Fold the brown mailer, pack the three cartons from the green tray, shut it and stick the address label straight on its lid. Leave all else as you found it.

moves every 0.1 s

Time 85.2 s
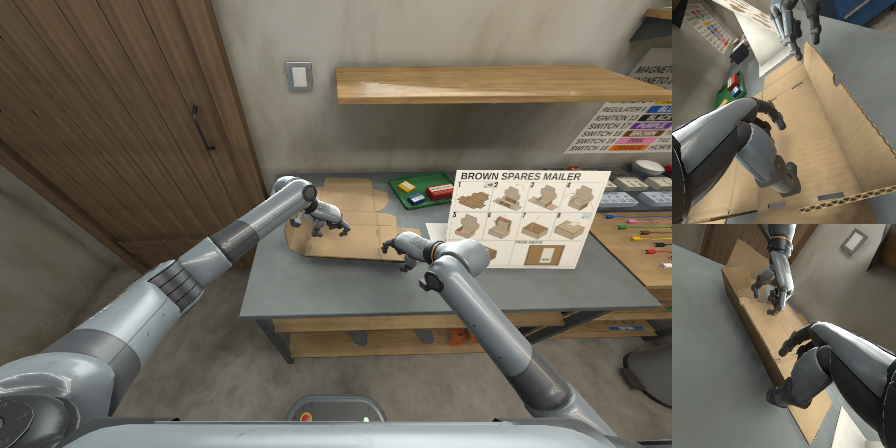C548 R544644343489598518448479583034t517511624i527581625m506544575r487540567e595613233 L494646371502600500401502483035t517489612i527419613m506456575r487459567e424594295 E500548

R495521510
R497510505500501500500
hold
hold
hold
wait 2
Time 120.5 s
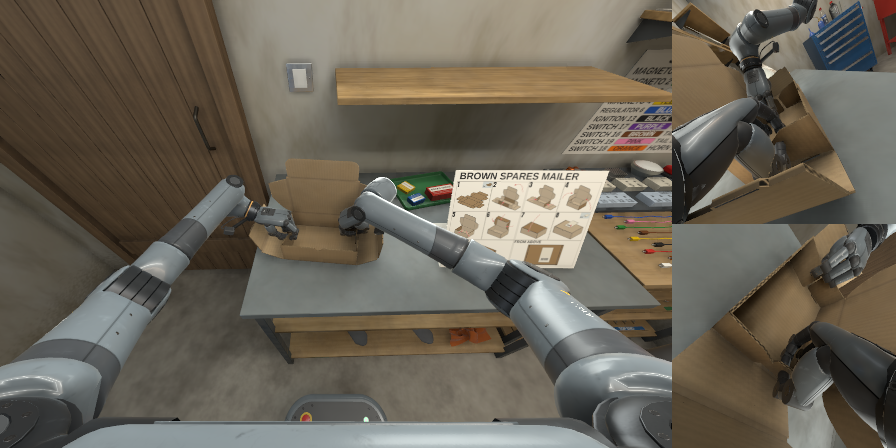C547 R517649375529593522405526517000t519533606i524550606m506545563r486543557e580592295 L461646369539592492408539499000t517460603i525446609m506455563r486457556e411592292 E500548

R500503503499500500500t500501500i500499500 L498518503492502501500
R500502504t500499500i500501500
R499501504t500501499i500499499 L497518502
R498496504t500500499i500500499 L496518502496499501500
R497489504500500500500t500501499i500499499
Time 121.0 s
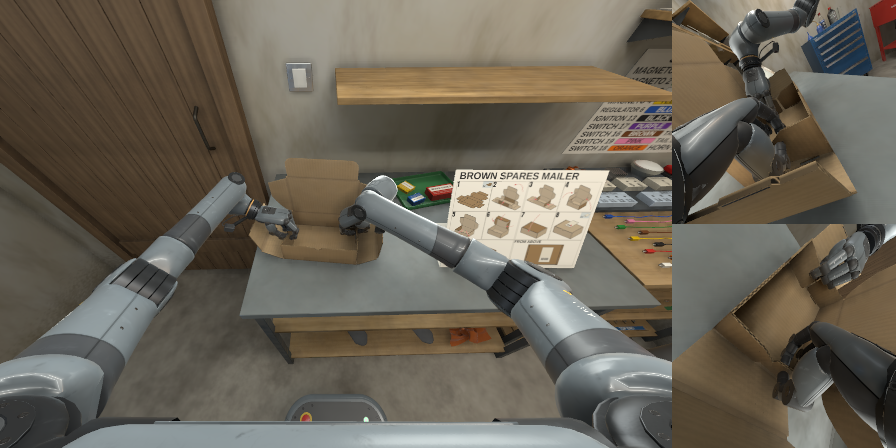C547 R518648375529593522405526517000t519531607i524551606m506545563r486543557e581592295 L461646369538591488408539500000t517460604i525446609m506455563r486457555e414591295 E500548

R497481504t500495500i500505499
R498475504t500497500i501507500m500499503r500499502
R501467504t499492501i501513502m500499505r500498504
R503463504t499497501i501508503m500500506r500499505
R507463504t499492501i501510502m500500506r500499505
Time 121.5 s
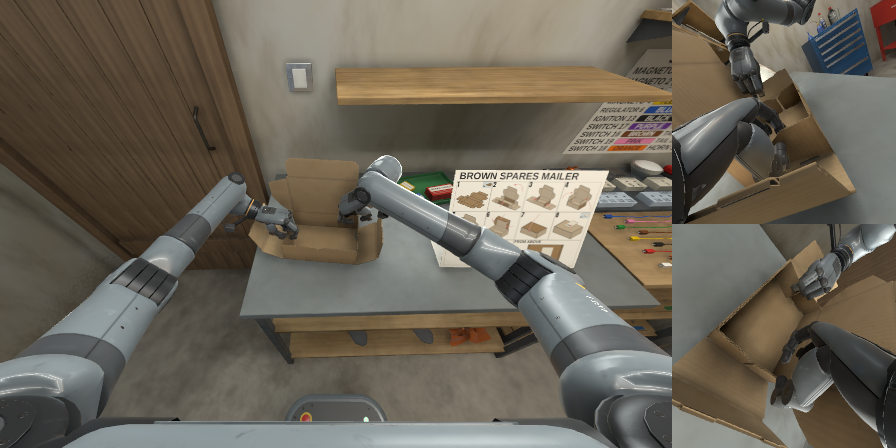C547 R517631375529593523405525517012t518524607i525562608m506544568r487541561e583587297 L461646369538592488408539499000t516460604i525446609m506455563r486457555e414591295 E500548

R510468503t499492501i501510501m500500506r500499505
R508482504t500494500m500500505r500499504
R502496504t500499499
Rt500502499i500502500 L497518501496500501500
Rr500500501
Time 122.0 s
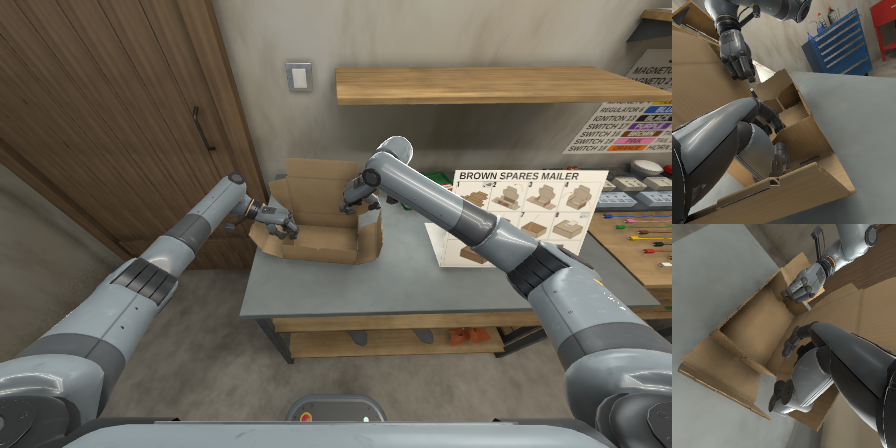C547 R520621375529593523405525517023t518518607i526572609m506544575r487540566e586583298 L461646369538592488408539500000t516460604i525446609m506455563r486457555e414591295 E500548

hold
hold
R499504505
hold
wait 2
Re497504499
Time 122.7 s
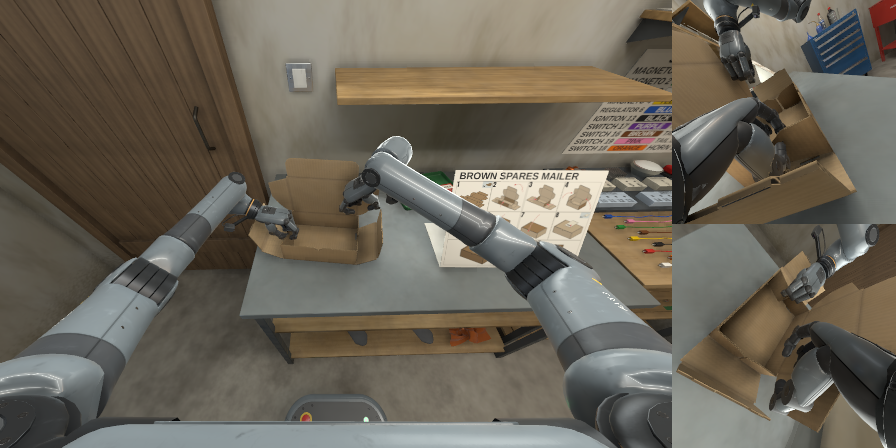C547 R520621375529593523405525517022t518520607i526573609m506544575r487540567e586583298 L461646369538592488408538500000t516460604i525446609m506455563r486457555e414591295 E500548

R499503505e491514497
Re485521495
Re481523494
R500503505e484517495
Re492508498
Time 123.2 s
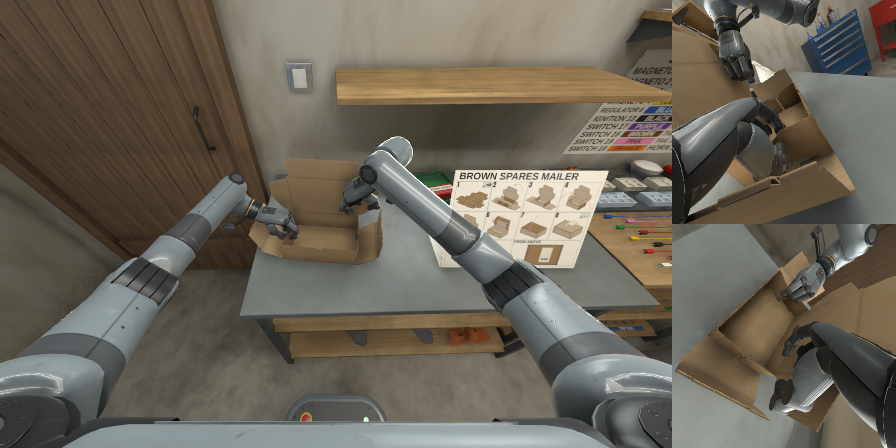C547 R520622375529593522405525517022t518520607i526573609m506544575r487540567e579593295 L461646369538592488408539500000t516460604i525446609m506455563r486457555e414591295 E500548

hold
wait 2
Rt500499501i500501502m500500501
Rt499495508i500508510m500501512
Rt499484515i501520515m500514534
Rt500474513i502526512m500537545
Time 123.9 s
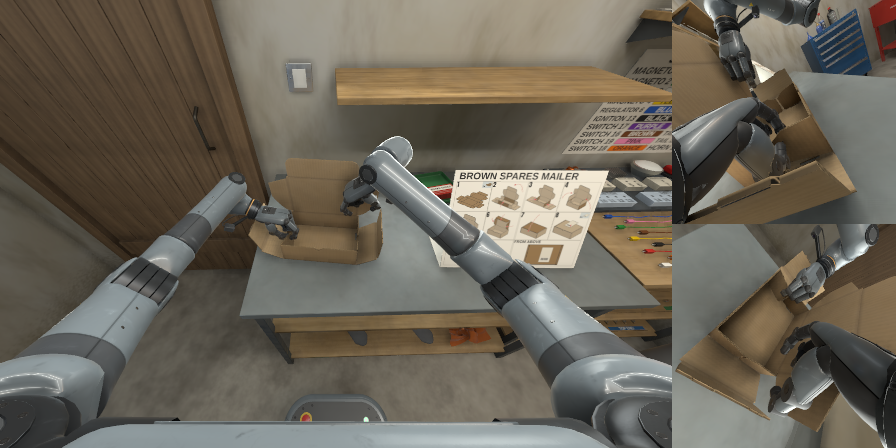C547 R520621375529593522405525517044t516509620i528589623m506550601r487540567e578593295 L461646369538592488408538500000t516460604i525446609m506455563r486457555e414591295 E500548

Rt500476506i502519504m500557534
Rt501485500m500543514
Ri500504498m500526501
Rt500497499m500511499
hold
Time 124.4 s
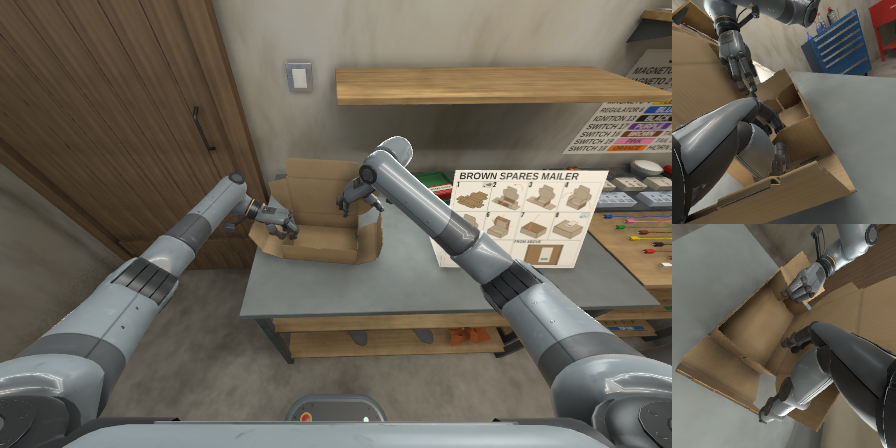C547 R520621375529593522405525517096t517488622i529601625m506605625r487540567e578593295 L461646369538592488408538500000t516460604i525446609m506455563r486457555e414591295 E500548

R500503504t500506502i500501500m500498500
R505501496502501506500t500513502i499494500m500491500 L497518500t503492498i499514492
R513498486506504513500t500517501i499490500m500488500 L497518499t503493499
R520498483507506517500i499490499m500488500 L497518498t502493499i499514493
R524498486507506518500t500509499i499491499m500488500 L497518497i499513493
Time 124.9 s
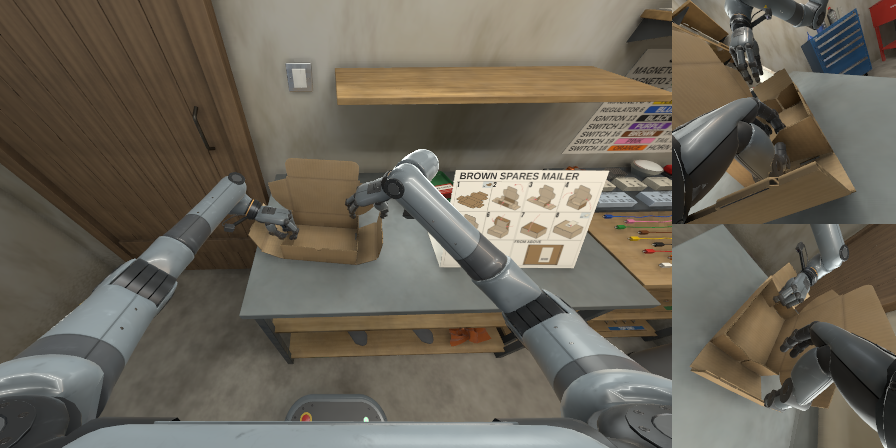C548 R526620368512595530403505524069t517506624i528590625m506592624r487540567e587600284 L461646368538592488408538500000t516460604i525445609m506455563r486457555e413591294 E500548

R525500491507506518500t500511500i499490500m500488500 Lt502494499
R526502494507507519500i499488500m500488500
R527504496507507519500i499494500m500490500
R528507498506508519500t500503500i500495500m500495500
R527509500506508518500t500503500i500497500m500497500
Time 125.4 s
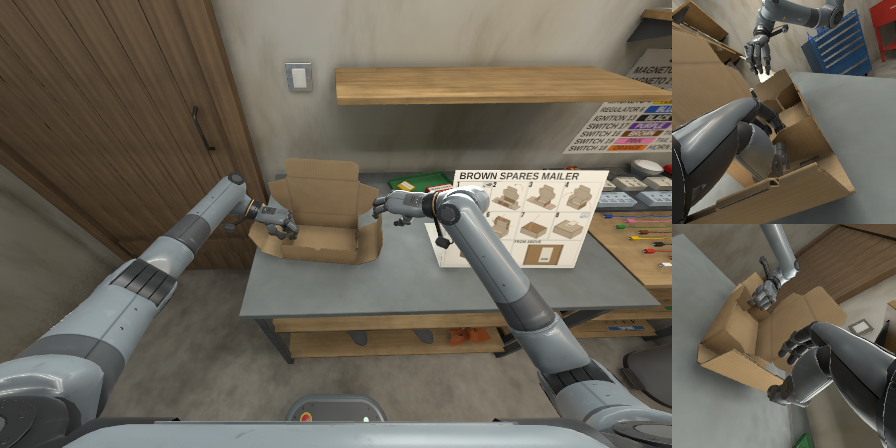C548 R540620364484589543412467535045t517516624i526578625m506577625r487540567e595609260 L461646368538592487408538499000t516460604i525445609m506455563r486457555e413591294 E500548

R525511500506509518500t500499500i500499500m500499500e494516462
R521514498505510518500t500505499i500497499m500496499r500500499e489516463
R518517496504510518500t499500500i500499500m500499500r500499500e486515465
R515518495504511517500t500506500i500497500m500497500r500500499
R511520494504512517500t500500501i500500501m500501500r500500501
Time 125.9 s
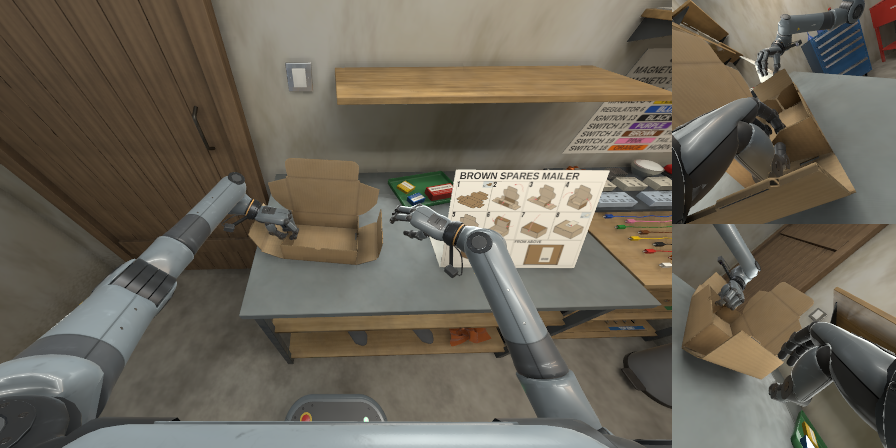C548 R550627361466575556436438545038t517520624i526574625m506574624r487540566e589617240 L461646368538592487408538500000t516460604i525445609m506455563r486457555e413591294 E500548

R507522493504513517500t500499500
R503523493504513516500t500498500i500501500m500502500
R499523494503511513500
R497522497503509510500
R495521500502505506500
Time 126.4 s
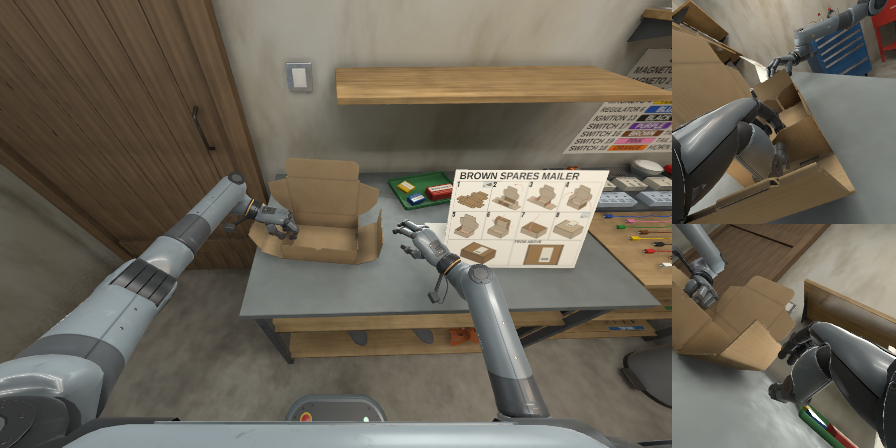C548 R550638357462562569463421550041t517518624i526575625m506575624r487540567e575622226 L461646368538592487408538500000t516460604i525445609m506455563r486457555e414591294 E500548

R494520502
R493517504
R493514504
R488509504
R481504505
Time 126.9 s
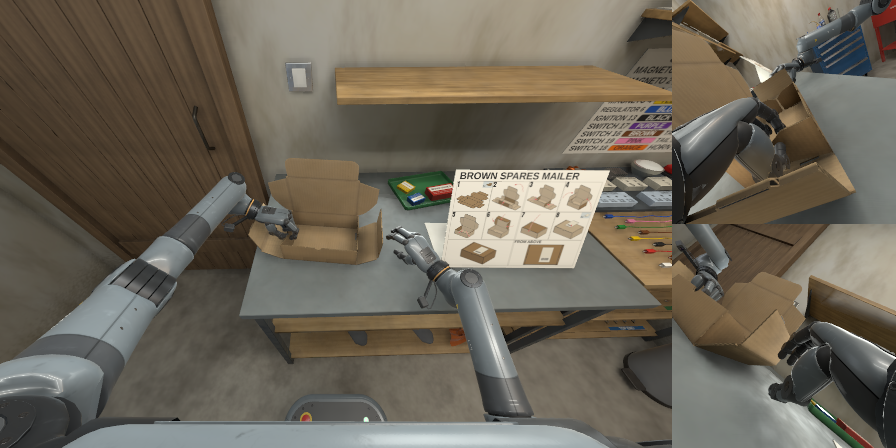C548 R545644357461561569464421549041t517518624i526575625m506575624r487540567e570623227 L461646368538592487408538500000t516460603i525445609m506455563r486457555e413591294 E500548

R478498505499500500500
R479493504
R480489504
R481489505e501500501
R480490505e506499503
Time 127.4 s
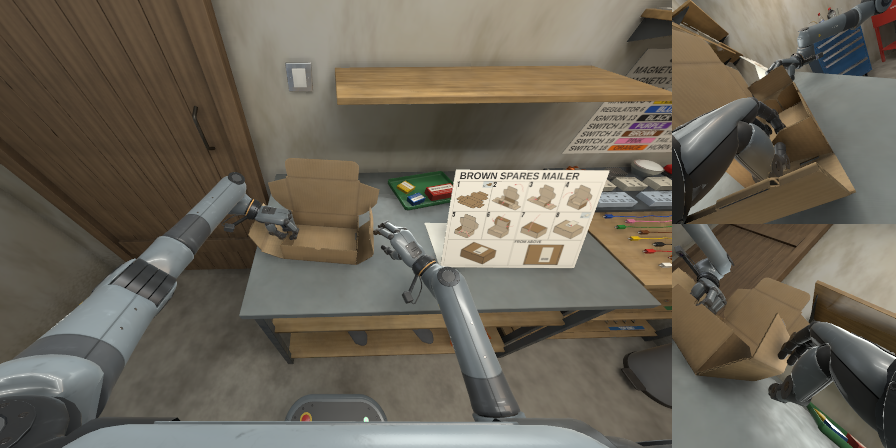C548 R535639358461561569464421550040t517518624i526575625m506575624r487540567e569624227 L461646368538592487408538500000t516460603i525445609m506455563r486457555e414591294 E500548

R479492505e502500503
R477493505i500501500
R477495505500500501500e491502504
R477499505501502502500e497501503
R477503505504504502500i500501500e502500502
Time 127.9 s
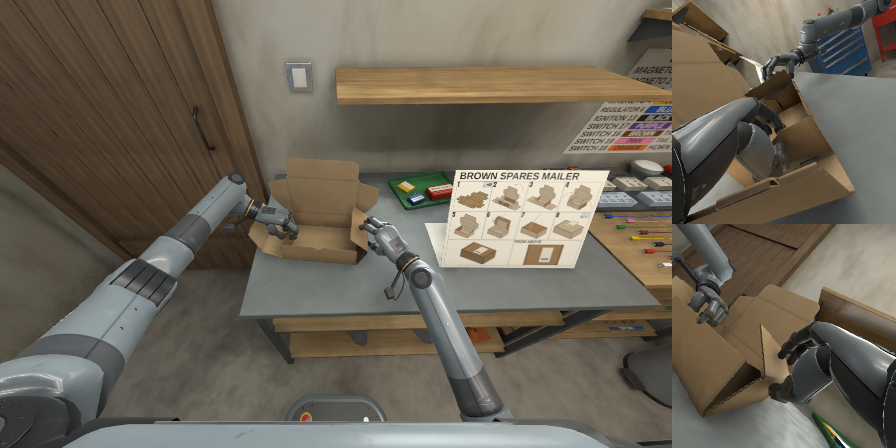C548 R523636360462559571466420549041t517518624i526575625m506575624r487540567e567624229 L461646368538592487408538500000t516460603i525445609m506455563r486457555e414591294 E500548

R479505504504502501500
R482506505502499500500
R486506506498491496500
R490506506493483491500
R493507506490481487500t503501500i500499500
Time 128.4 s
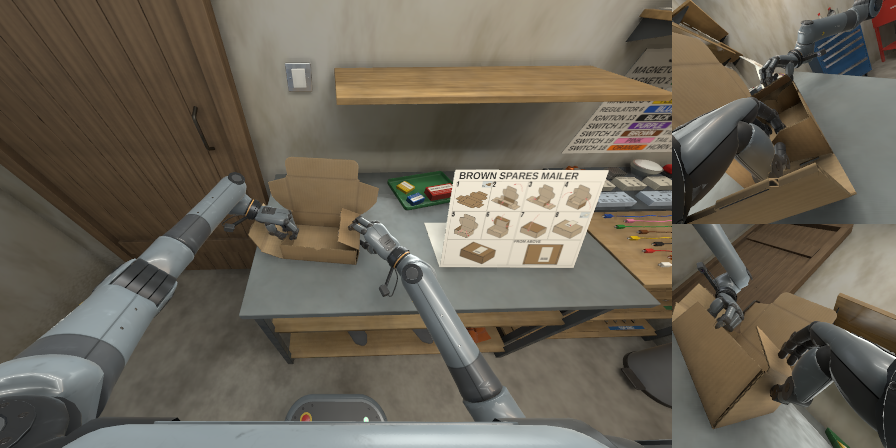C548 R517637361457564564453424545042t514518623i526577625m506576624r487540567e572623235 L461646368538592487408538499000t516460603i525446609m506455563r486457555e413591294 E500548

R493508507489483485500t504501500
R491510506489487482500 L495518498
R491512505489490479500t504500500m500499500
R493512504490493483500t502500500i500501500m500496500
R497509503493494489500i500499500m500501500
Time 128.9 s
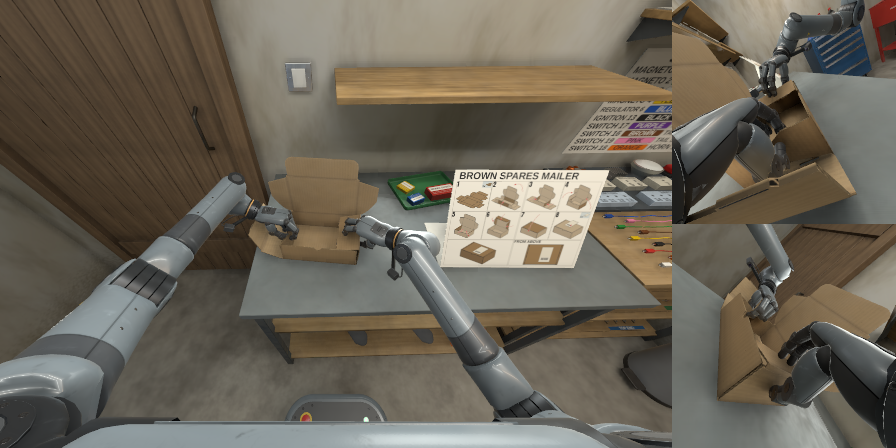C548 R515640362469585543425450544043t515516623i526576625m506575624r487540567e577621249 L461646368538592487408538500000t516460603i525445609m506455563r486457555e413591294 E500548

R500508503493494491500t501507500i500497500m500498500r500500499 L496518498
R501508503492494490500t502508500r500500497
R501507503492493490500
R501507503492490490500r500500497
R501507503492487488500r500501498e506488527
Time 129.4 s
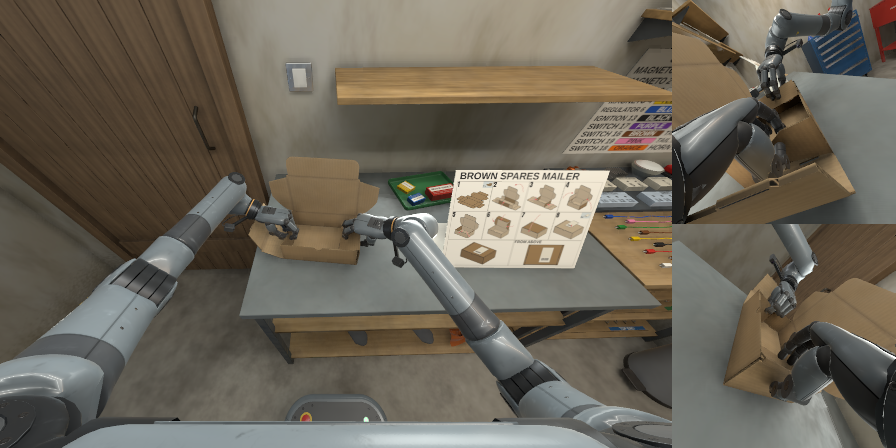C548 R516642362479593529412469537037t517522623i526575625m506576624r487540564e582616260 L461646368538591487408538500000t516460603i525445609m506455563r486457555e414591294 E500548

R502507503493485487500
R502507503495484487500
R503507504496483486500
R502506504497487490500
Rr500500499
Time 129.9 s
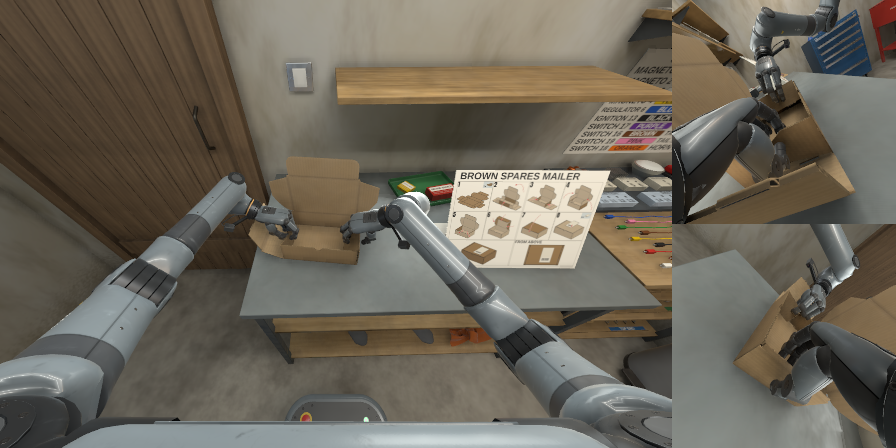C548 R517643362492598519402489514034t517524623i526575625m506574624r487541563e583609274 L461646368538591487408539500000t516460603i525445609m506455563r486457555e414591294 E500548

hold
hold
R500502503 L500502503500500500500
hold
R500502502500500500500t500503499i500494499m500495499
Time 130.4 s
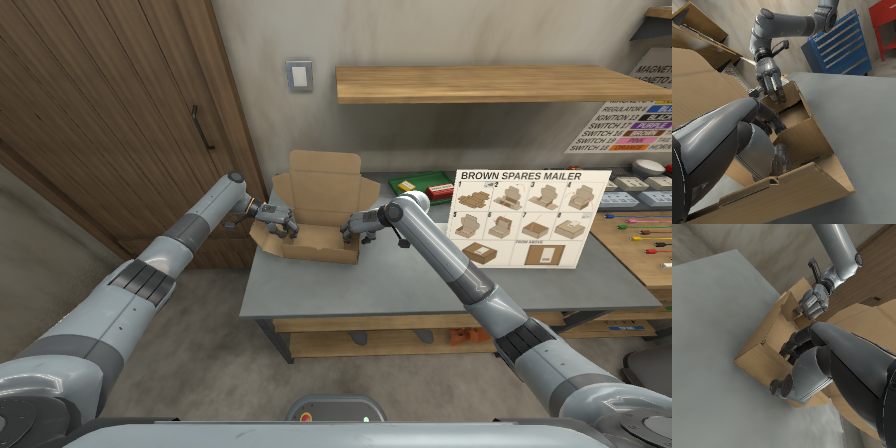C548 R517643361492598519402490514033t518524623i526574625m506573624r487541562e584608273 L462645368538591488408539500000t516461605i525446610m506455563r486457555e413591293 E500548

hold
hold
Rt500502500
R501501500i500496500 L497509498498499501500
R501500498m500497500 L495516494496499501500
R501500498499501500500i500496500 L493520492495499502500
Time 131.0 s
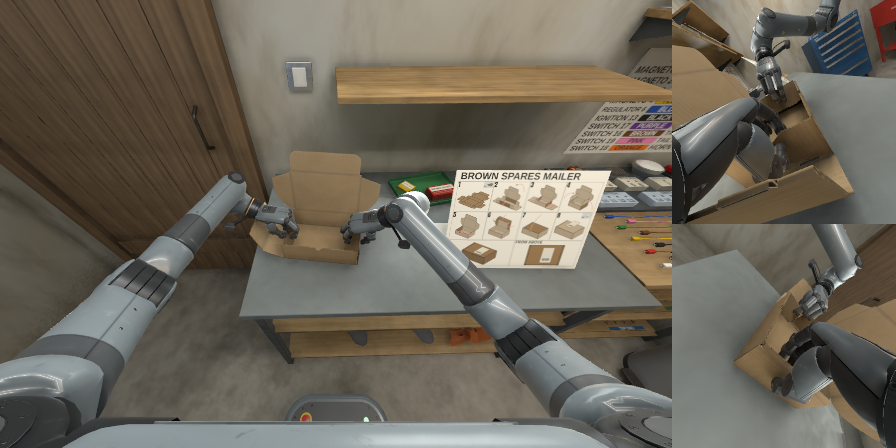C548 R517643361492598519402489514027t518528622i526572625m506570624r487541562e584609273 L461645368539591487408539499000t515460604i525446610m506455563r486457555e414591293 E500548

Rt500501500i500496499m500497500 L493520493
R500502501t500502500i500495499
Rm500496499
hold
hold
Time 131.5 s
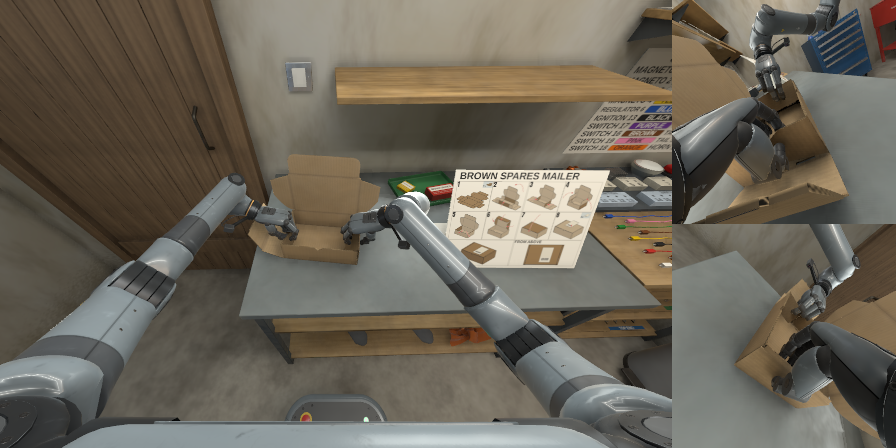C548 R517643361492598519402489515024t518529622i526570624m506569624r487541562e583609274 L461646368538592487407538499000t515460604i525446610m506455563r486457555e413591293 E500548

R500502502
hold
R501505500
R502509499
R502513500
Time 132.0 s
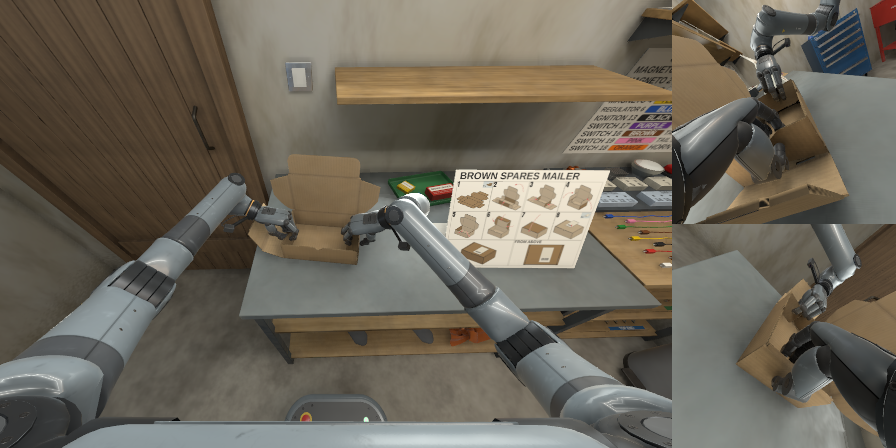C548 R517644360492598519402489515023t518529622i526569624m506568624r487541562e584609273 L461646368538592487407538499000t515460604i525446610m506455563r486457555e413591293 E500548

R501515501t500501500i500497500m500497500
R500512501t500502500i500497500m500497500
R499502502500500500500t500504499i500496499m500497499r500501500 L499502502500500500500
Rt500505499i500495499m500496499
Rt500506499i500495499m500495499r500500499
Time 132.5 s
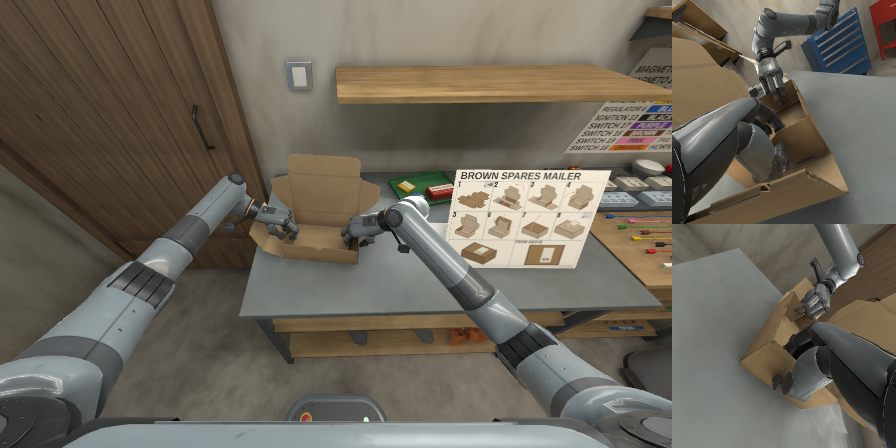C548 R517646360492598520402489514019t518531622i525566624m506566623r487542561e584610271 L461646367538592487407538499000t516461605i525446610m506455563r486457556e413591292 E500548

Rt500507499r500500499
Rt500509497i500495499m500496499r500500498
Rt501510497i500494499m500495499
Rt501511497i499493499m500494499r500501498 L498505500
R502505501499501500500 L497510498498499500500
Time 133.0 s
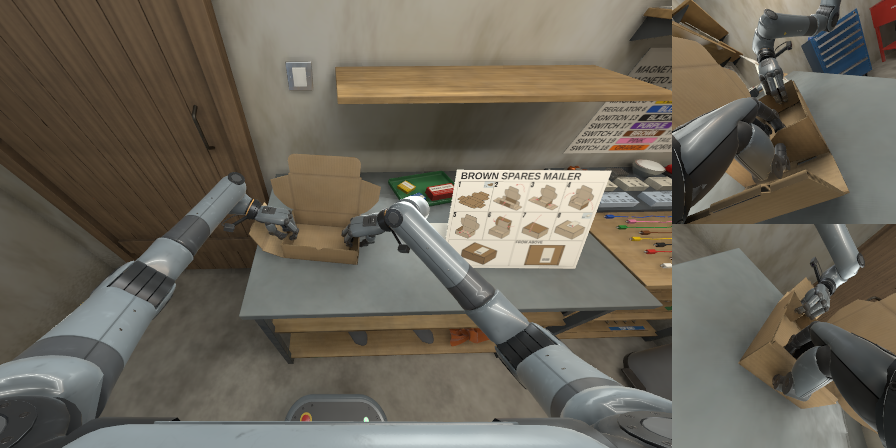C548 R517646360492598519402489514016t517532622i525565624m506565624r487542558e584610272 L461646367538592487408538499000t516461605i525446610m506455563r486457556e413591293 E500548

R504508500t501512497m500493498 L496516496496499501500t503494498i499511493
R503508500499501499500 L495517496
hold
Rt502509497i499492498r500500499 Lt503495499
hold
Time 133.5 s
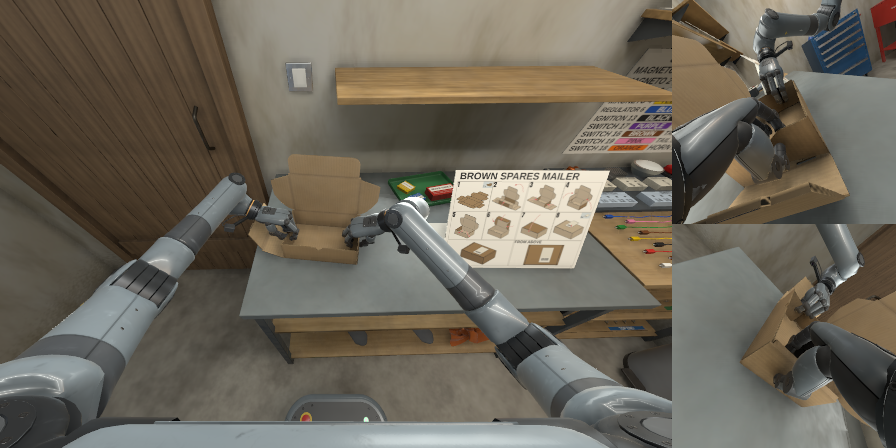C548 R517646361492598520402489515014t517534622i525565624m506565624r486543557e584610272 L461646368538592487407538499000t515460604i525446610m506455563r486457555e414591294 E500548

R503508501498500499500 Lt502496499i499508495
R503508501498500496500 L495515497t501499500i500503499
R504508502497500493500 L495514497t500501500i500499500
R504507502498501494500 L495512497t500502500
L496511498t500502500i500498500
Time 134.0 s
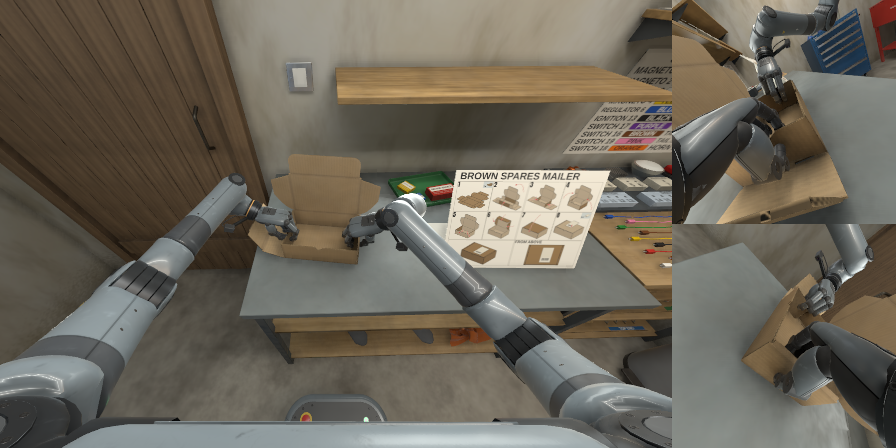C548 R518646361498598518401496515013t517535622i525565624m506564624r486543556e584609274 L461646367537592486407538499000t515462604i525445610m506455563r486457555e414591293 E500548

R504507501 L497510498t500502500
L497511497t501500500
L497511496t500498500r500500501
L496512495t500498500r500500501
L496513495r500500499
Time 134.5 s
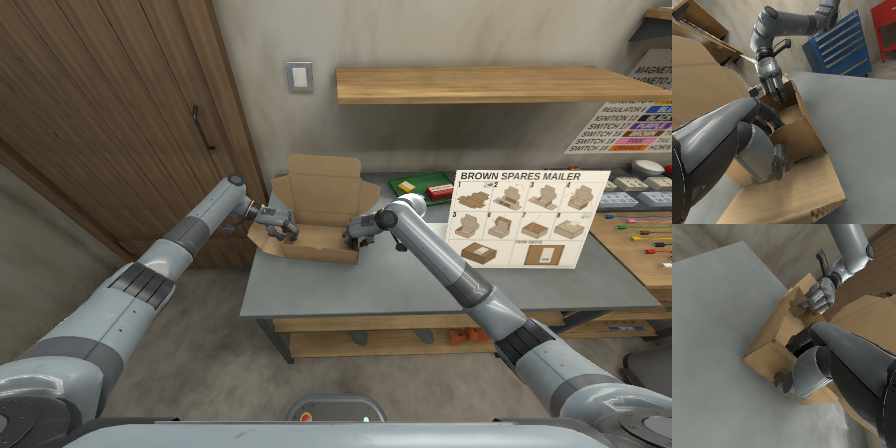C548 R518646360499598519401496515012t517535622i525564624m506564624r486543556e584609274 L461646367538591486408538498000t515461604i525443610m506454563r486457555e413592292 E500548

L497514494r500500499
Li500500499
L496515495m500502501
Lr500500501
hold
Lm500502500
Lm500503500
R504507502498500500500
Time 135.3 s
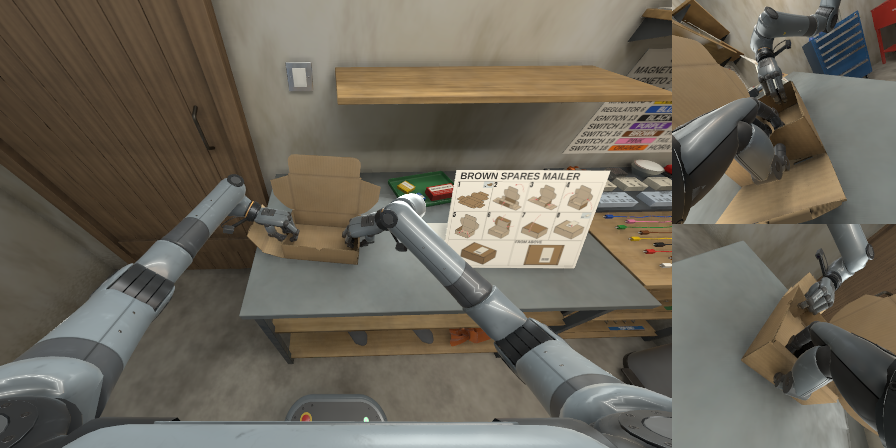C548 R518646360499598519401496515012t517535622i525564624m506564624r486543556e584609274 L461646366538591486408539498000t515461604i525443610m506455563r486457555e413592292 E500548

R504510502499500503500t502507498m500493497 Li500501500
R504513501500501506500
R504517501499501504500t501508497m500494498
R504520501497501500500
R505521501496501496500 Li500501499
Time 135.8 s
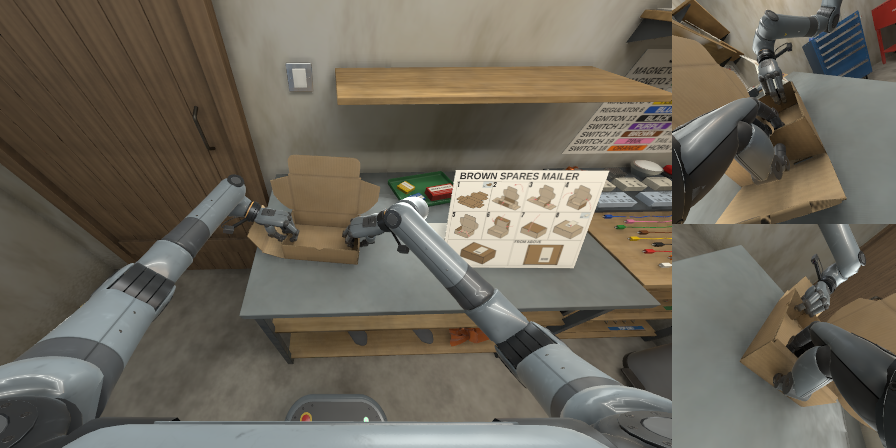C548 R518647361494598521401491514012t517534621i525562624m506563623r486544556e584609273 L461646367538591486408538498000t515461604i525443610m506455563r486457555e413592293 E500548

R505522501496501494500
R505523501496501493500
R505523501495501494500
R506523501495501496500
Li500501500m500501500
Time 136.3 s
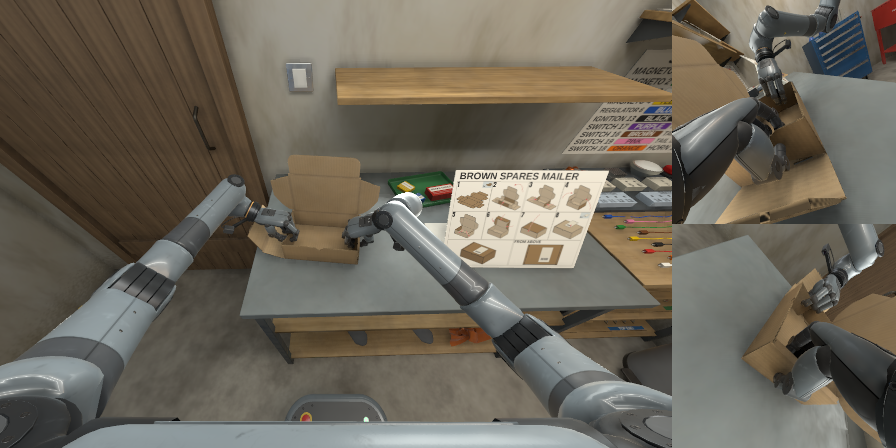C547 R518647362504598520401501514009t518535621i525561623m506561623r486543555e583608276 L461646367538591485408539498000t515461604i525443610m506455563r486457555e413592293 E500548

hold
hold
R506518501496502497500t502517494i499493497m500493497
R505515501495502495500t503527488i499487495m500488494 Lr500501501
R505513501495501496500t503527488
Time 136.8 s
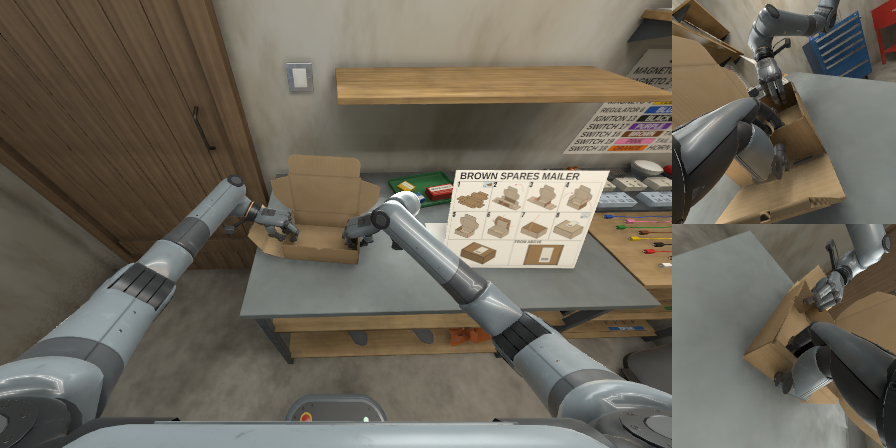C548 R518647361508598519401505514007t517537621i525560623m506560622r486543555e583607277 L461646367538591485408539498000t515461604i525443610m506455563r486457555e413592293 E500548

R504511501t504527487i499486495m500487494
Rt504527487i499486495m500486494
Rt504527487
hold
Li500501499
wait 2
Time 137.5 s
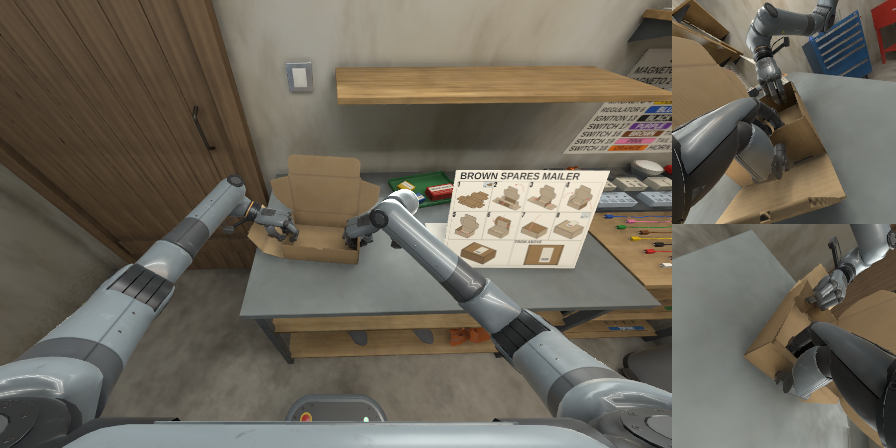C548 R518647361509598518401507514005t517538621i525559623m506559623r486543555e583607277 L461646366538591486408538498000t515461604i525443610m506455563r486457555e413592292 E500548

R503515501t503522491i499489496m500489495 Lm500501500
R503519501t503518493i499491497m500491496 Lr500499500
R503522501t502515495i499493498m500493498
R503524501t502513496i500494498m500494498
R504525501t501512496i500495498m500495498
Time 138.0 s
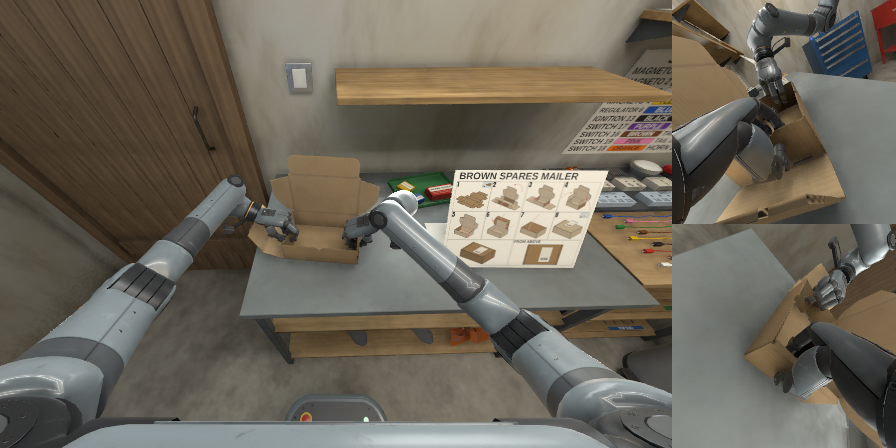C547 R518647362509598519401507514005t517536622i525558623m506558623r486543554e582607278 L461646367538591486408538498000t515461604i525443610m506455563r486456555e413592293 E500548

Rt501511497i500496499m500496499
Rt501511497i500497499m500497499 Li500501500
Rt501510497i500498499 Lr500501500
Rm500498499
R505521500495501499500t502518493i500495498m500495497r500500503
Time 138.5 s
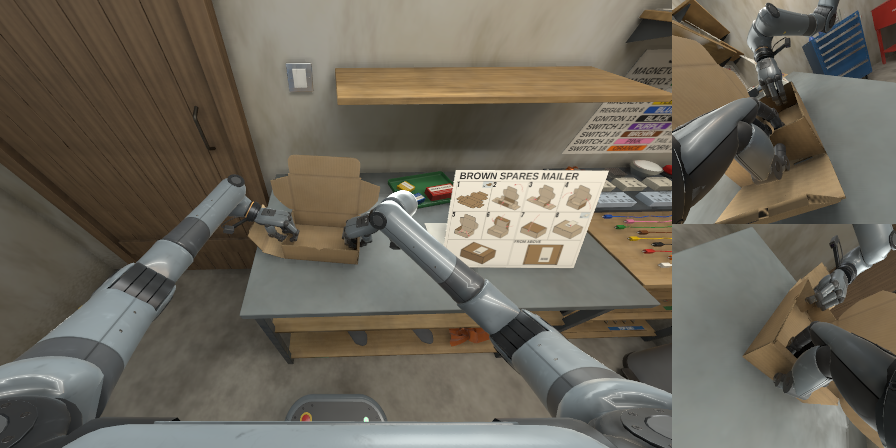C547 R518647362510598519401507514005t517535622i524557622m506557622r486543554e582607278 L461646367538591486408538498000t515461604i525443610m506455563r486457555e413592293 E500548

R505517500495501497500t504529487i499489496m500489495
R505513500495502496500t504529486m500489495
R504511500t504530486i499487496m500488495
Ri499486495m500487494 Lm500502500
R503510501
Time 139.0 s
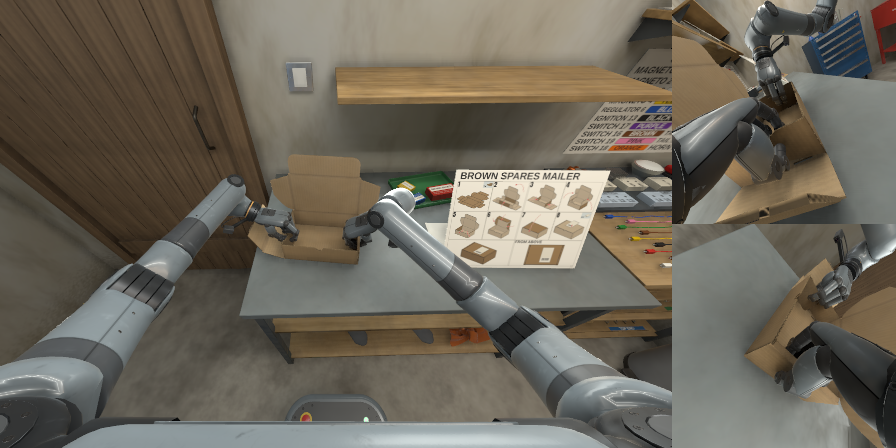C548 R518647361514598517402512515003t516538622i524557623m506558623r486543554e582607279 L461646366538591486408538498000t515461604i525443610m506455562r486457555e413592292 E500548

R503511501i499486494r500500502
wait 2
R503515501t504527487i499487494m500488494 Lm500501501
R503519501t503521491i499490496m500490496 Li500500499
R504522501t503518493i499493497m500492497 Lr500499500
R504524501t502515494i500494498m500494498
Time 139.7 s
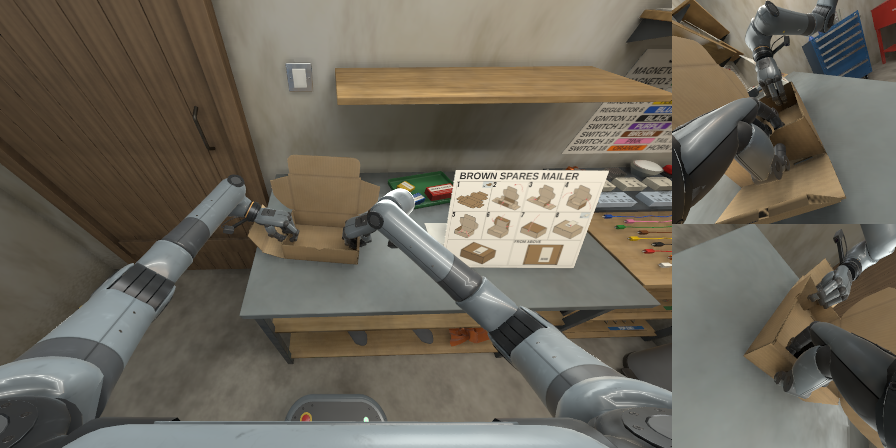C547 R518647361514597518402511515003t517537622i524557623m506557622r486543554e582607279 L461646367538591486408538498000t515461604i525443610m506455563r486457555e413592293 E500548

Rt502514495i500495498m500495498
R505524500t502513496i500496499m500496499
Rt502512496i500497499 Li500501500
Rt502511497m500497500
Lm500502500
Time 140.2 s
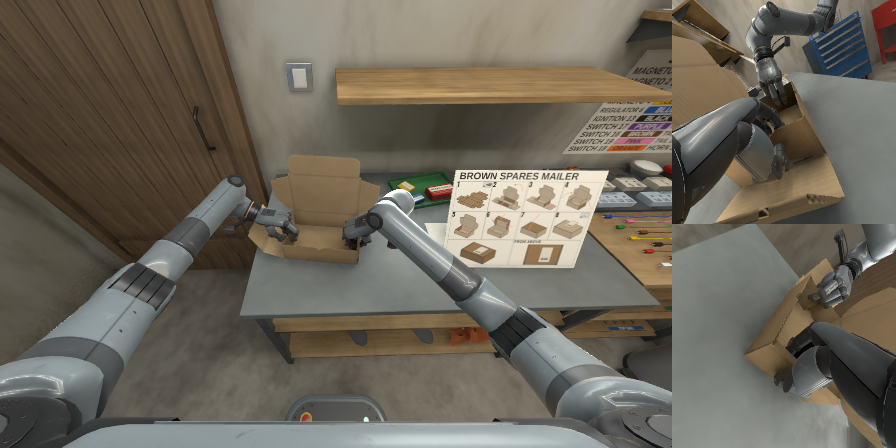C547 R518648362514597519402511515004t517536622i524557623m506557622r486542553e582607279 L461646367538591485408538498000t515461604i525443610m506455563r486456555e413592293 E500548

R505521500496501498500t503520493i499493498m500493497r500500504 Lr500500501
R505516500495501497500t504531485i499487495m500488494
R505513500495501497500t505531485
R505511501t505532484i499486494m500486493r500500503
R505510501 Lr500501500
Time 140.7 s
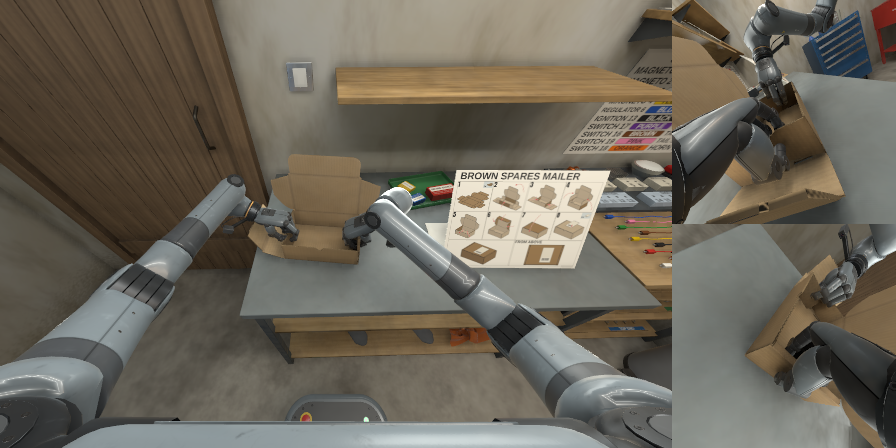C548 R518647361517597517402515515003t516537622i524557623m506557623r486543554e582606280 L461646366538591486408538498000t515461604i525443610m506455563r486456556e413592292 E500548

Rr500500502
hold
Li500501499
L497515497
hold
Li500501500
R505513501t504525489i499489496m500489495 Lm500501501
R506517501498500499500t503519492i499492497m500492496
R505520501t503516494i500494498m500494498 L496515497
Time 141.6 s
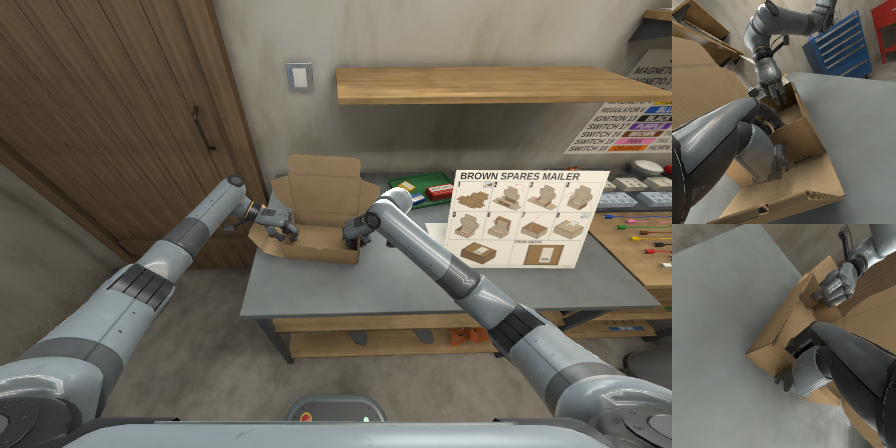C548 R518648361517597518402515514004t516537622i524557623m506557623r486543554e582606280 L461646367538591486408538498000t515461604i525443610m506455563r486457555e413592293 E500548

R506523500t502513496i500495499m500495499
R506524500t502511497i500496499m500496499
Rt502510497i500497499m500497499
Rt502509497i500498499
R507523500m500498500
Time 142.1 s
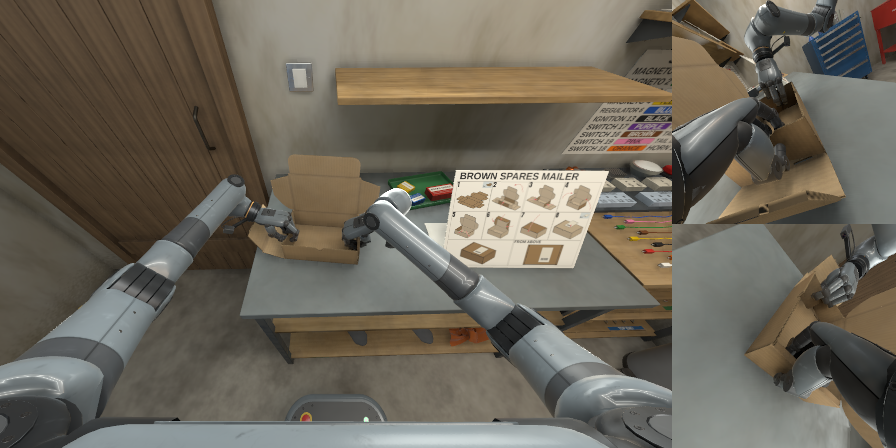C547 R518648362518597518402515514005t517535623i524557623m506557622r486542553e582606280 L461646367538591486408538498000t515461604i525443610m506455563r486457555e413592293 E500548

Rt501508498 Lr500499500
R507520500495501501500t502515496i500495499m500496499r500500504 L496513497
R507516500495501502500t503523491i499492497m500492496 L496508497
R507512500496501503500i499491497 L497504499
R507510500497501504500t503524490m500491496 L498500502
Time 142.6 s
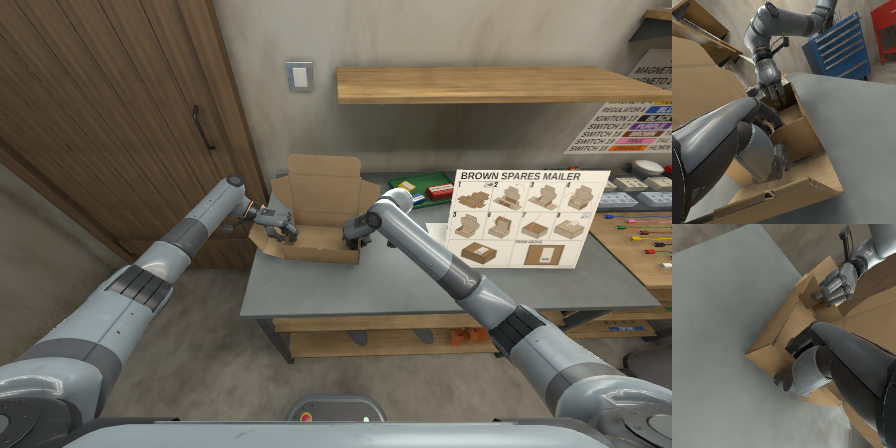C548 R519648361516597518402513513004t516535623i524556623m506556623r486542554e582606279 L461646365538591484407538498000t515461604i525442610m506456563r486456555e413592292 E500548

R506508500498501505500 L499497505500499501500
R506507500498502506500r500500502 L500496508503498501500i500502499m500499500
R505506500497502505500 L501498509503498500500i500500499r500501500
L501500509502499500500
R503507501498501502500 L502504508500500500500
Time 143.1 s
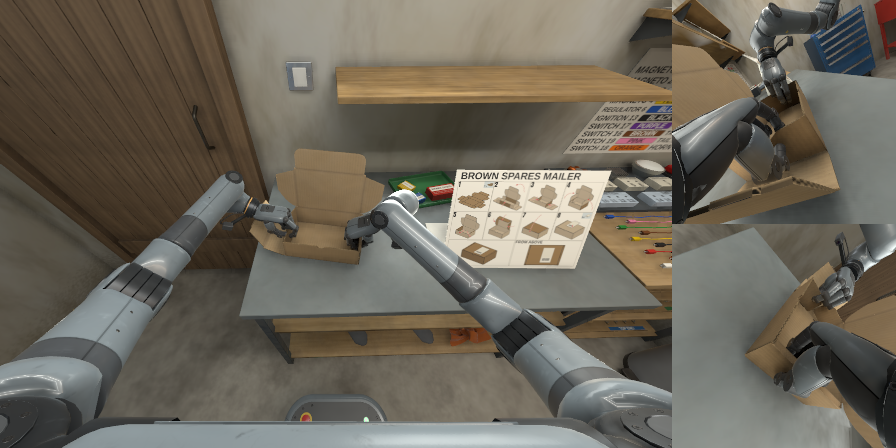C548 R519648360511598518401508514004t516535623i524556623m506556623r486543554e583607277 L460644369537592488407537497000t515461604i525443609m506455563r486457555e412592292 E500548

R502507500 L501509504
R502507500 L500512501499500500500i500500501
L500513499498500500500
L500512499r500500501
hold
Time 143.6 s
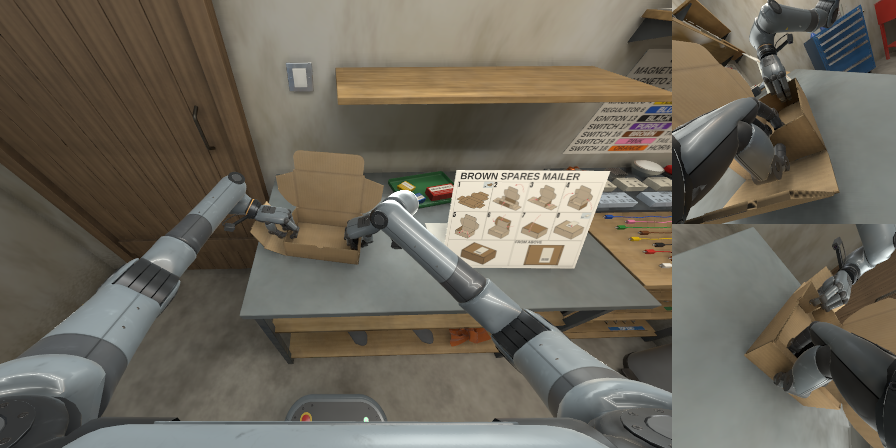C548 R519648361510598518401508514004t516535623i524556624m506556623r486543555e583607277 L461646370538592488408538498000t515461604i525443610m506455563r486457554e415591294 E500548

hold
Rt503522492m500493497 L500511498
R502506500t503519493i499494497m500495497 L500511497496501501500
Rt502517494i500495498m500496498 L500511496494502500500r500499502
Rt502515495 L499510494493502500500
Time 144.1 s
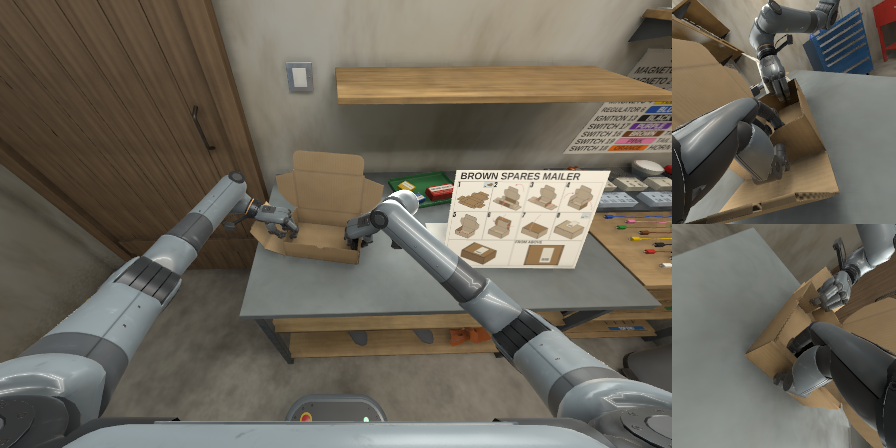C548 R519648361510598518401508514004t516535623i524556623m506556623r486543555e583607277 L460646369538591486407538498000t515461604i525443610m506455563r486457555e416591295 E500548

Rt502514495i500496498m500496498 L500510493491503500500
Rt502513496i500496499m500497498 L500511493491503500500m500501501
Rt501512496i500497499 L500511493493502501500r500500501
L499512494494502501500
Rm500497499
